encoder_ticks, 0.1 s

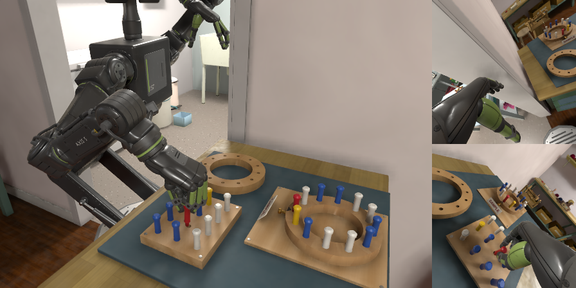R joints 10 66 26 88 74 -89 -19, 420 -561 75, -1 0 -100, 99 16 -1, 1, tips 15 34 124, 16 57 125, 6 44 73, -10 40 65, -21 39 58. L joints 140 19 -79 114 108 -98 98, 295 -5 308, 0 0 -100, -100 0 0, 96, tips 15 12 123, 21 -106 124, 4 -106 125, -13 -107 122, -28 -104 102. Torso joints 281. Camera 599 -1012 441, -24 87 -43, 96 26 0
2167,2795,2340,3052,2885,1041,1827,1,15,34,124,16,57,125,6,44,73,-10,40,65,-21,39,58,3642,2259,1144,3343,3271,932,3160,96,15,12,123,21,-106,124,4,-106,125,-13,-107,122,-28,-104,102,281

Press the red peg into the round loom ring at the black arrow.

2203,2830,2324,3080,2898,1013,1894,0,16,41,122,17,52,124,6,44,70,-10,40,62,-21,39,55,3641,2259,1144,3344,3271,932,3160,96,15,12,123,21,-106,124,4,-106,125,-13,-107,122,-28,-104,102,281
